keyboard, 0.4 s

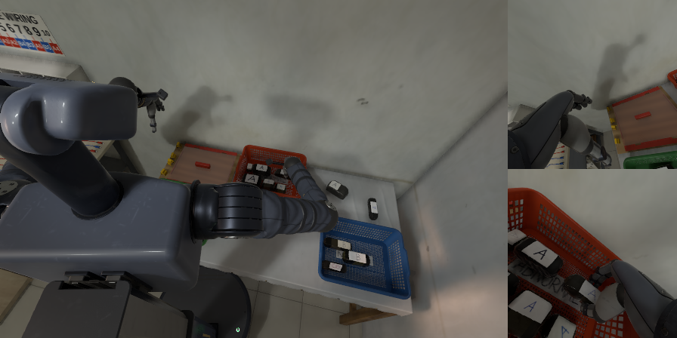R 180 968 696, -1 100 -2, 21 2 98, 29, tips 15 19 125, 23 65 125, 7 63 126, -10 43 55, -22 41 51. L -351 613 688, 0 100 0, 1 0 -100, 96, tips 15 12 123, 21 -106 124, 4 -106 125, -13 -107 122, -28 -104 102. Base. Camera 1780, 1 80 60, 100 -2 0

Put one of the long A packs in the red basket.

R> f31 x15
